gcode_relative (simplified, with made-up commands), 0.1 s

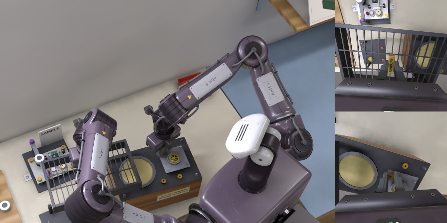R 411 -28 178, 0 0 -100, -4 -100 0, 14. L 485 216 245, 0 0 -100, -41 -91 0, 14. Base. Camera -234 713 1802, 38 -44 -82, -69 -72 7

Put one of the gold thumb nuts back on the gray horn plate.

T1 G91 G1 X0.0 Y0.0 Z0.0 A0.0 B0.0 C0.0 S29.3
T2 G91 G1 X0.0 Y0.0 Z0.0 A0.0 B0.0 C0.0 S0.0
